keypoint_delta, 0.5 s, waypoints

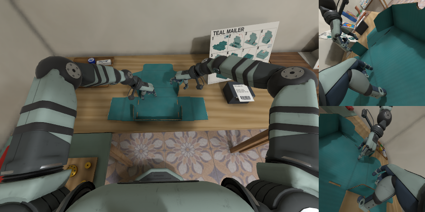R 105 561 479, -9 99 4, -93 -10 36, 44, tips 13 1 100, 12 78 101, 6 36 62, -8 34 55. L -60 615 441, 0 100 -1, -95 0 -30, 41, tips 12 -4 106, 13 -78 107, 6 -37 62, -8 -34 55. Base. Head -1 58. Camera 641, 0 85 52, 100 0 0

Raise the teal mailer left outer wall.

R473464459527495492516507490t500498502i500502503m500500500r500500499 L459405475523504509515495503t500497487i500504490m500500500r500500500 B500500500 E500500
